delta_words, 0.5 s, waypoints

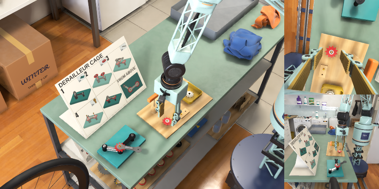R 128 1318 976, 0 100 0, -76 0 65, 64. Camera 1385, 1 77 64, 100 -1 0

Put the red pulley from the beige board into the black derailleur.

R down 17 near 1
